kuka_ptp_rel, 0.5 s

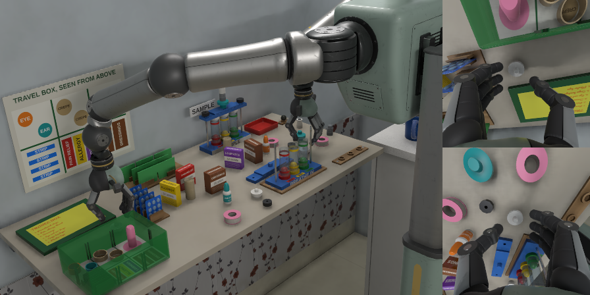R joints 94 29 -122 104 -60 -2 -39, 472 -159 965, -3 0 -100, -93 -37 3, 47, tips 0 -33 145, 23 31 146, 0 31 147, -23 31 146. L joints 89 52 -123 53 -61 21 -9, 561 559 964, -1 -3 -100, 27 96 -3, 47, tips 0 33 145, 23 -31 146, 0 -32 147, -23 -31 147. Torso joints 901. Base. Camera -643 1193 1759, 68 -59 -42, -68 -73 -6

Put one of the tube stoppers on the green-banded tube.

R: PTP_REL {A1 -0.08, A2 0.24, A3 -0.13, A4 -0.12, A5 0.12, A6 -0.06, A7 -0.35}
R: GRIP(47.1)
L: PTP_REL {A1 -0.10, A2 -0.19, A3 0.14, A4 0.11, A5 0.01, A6 -0.14, A7 0.28}
